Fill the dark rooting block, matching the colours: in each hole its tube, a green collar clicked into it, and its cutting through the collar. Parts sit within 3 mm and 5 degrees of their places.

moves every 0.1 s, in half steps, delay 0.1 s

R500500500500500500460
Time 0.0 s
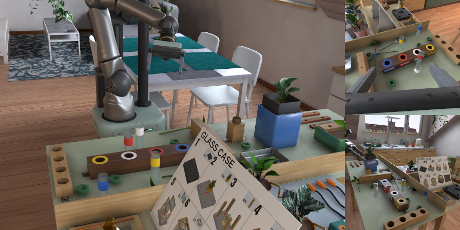C523 R495603591494558419400492502110e418550675

R495500489502502499460
R493500473504502498460
R488502451506504498484
R483502431507506495500
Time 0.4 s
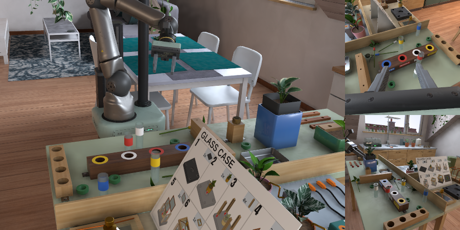C523 R494603586494559420400493503054e419550675

R477502417508508494500
R474500409508510494500
R476502408508510494500
R476502410508508494500
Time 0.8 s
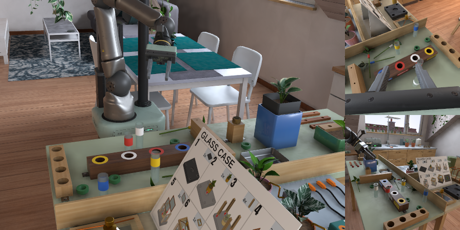C523 R489604567491565425400497509054e426548670

R479500418507506495500
R482500430507506495500
R486500450506506498500
R491500467502504499500
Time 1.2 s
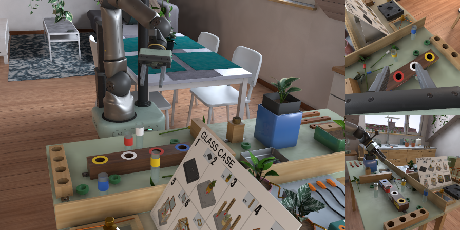C523 R484604550489570429401500515054e435546663

R495500483
R498498494500500500500
hold
R500500500
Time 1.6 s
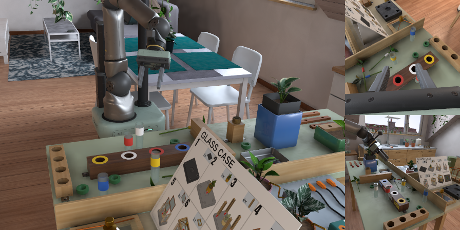C523 R483604547489571430401500516054e438546660

hold
R496506491
R491516478
R483528459
R474538442
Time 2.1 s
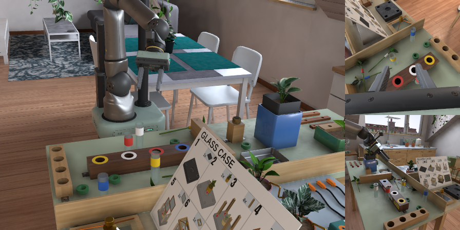C523 R482605545489571430401500516054e439546659

R469544429
R467548425
R466548423
R466548421
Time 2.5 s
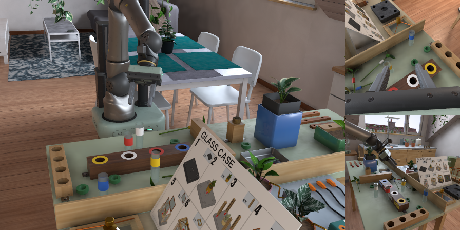C523 R476615530489571430401500516054e448547650

R466550421
R466550421499500498500
R466548423
R466548423
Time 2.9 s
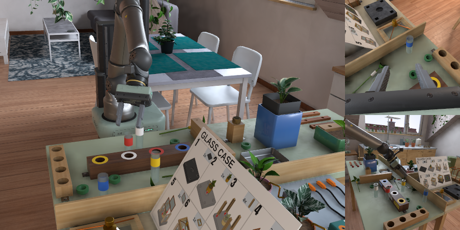C523 R468626512489571430401500516054e457550635

R466550423
R466548423
R469544430
R474538442
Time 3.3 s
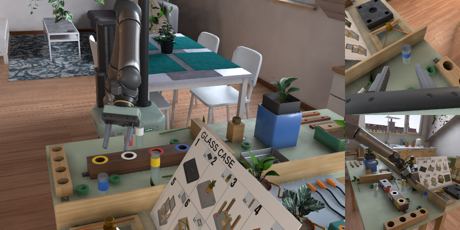C523 R461637495489571430401500516054e459557618

R481526458
R489516472
R494510485
hold
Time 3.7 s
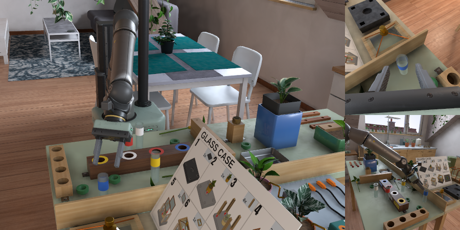C523 R456644485489571430401500516054e457563607

hold
hold
R499502498
R499514487
R499528477
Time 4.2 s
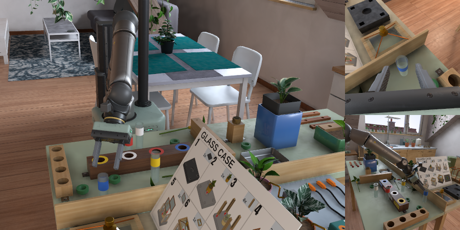C523 R456644484489571430401500516054e457564606

R497536471
R496536469
R496530476
R498522484
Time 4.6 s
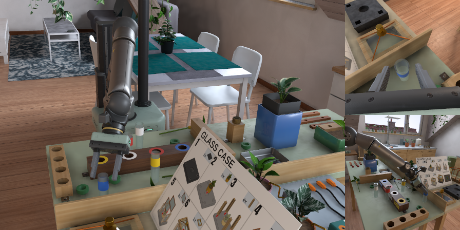C523 R455652478489571430401500516054e458569600

R499510492
R500504496
R500500500
hold
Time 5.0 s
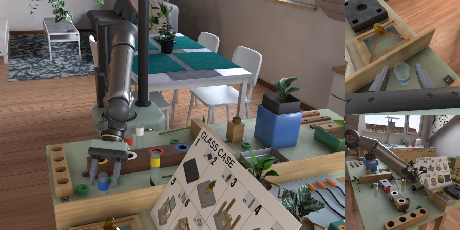C523 R455655476489571430401500516054e458571597

R500500500501500502471
hold
hold
hold
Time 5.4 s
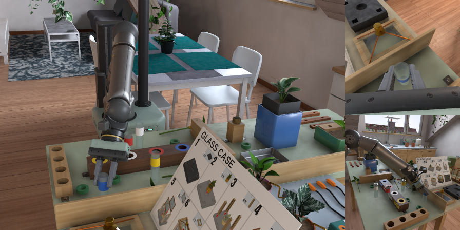C523 R455655476489571430401500516029e458571597

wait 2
R501480502
R502458504
R506434510500498500500e492474529
R515420522500496500500
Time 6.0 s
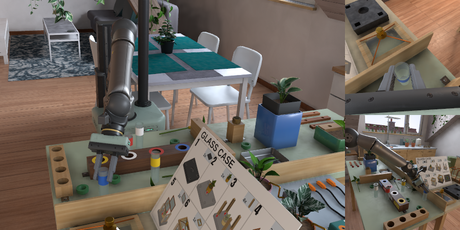C523 R455649476489571431401500516029e457570599

R532424545500494500500
R544442566500492500500
R553464578500490500500
R556482583500490500500
